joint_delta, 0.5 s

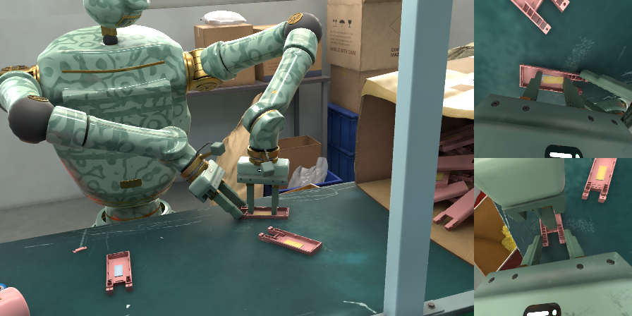R joints 106 -7 -111 93 -145 45 50, 475 224 17, 30 63 -72, 91 -42 0, 43. L joints -41 134 35 112 121 -62 40, 502 275 15, -2 -4 -100, -45 -89 5, 42. Torso joints 163. Camera 1409 -29 481, -91 25 -33, 28 96 -5

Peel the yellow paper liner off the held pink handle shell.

R500501500501501498499490 L494489505494514501479490
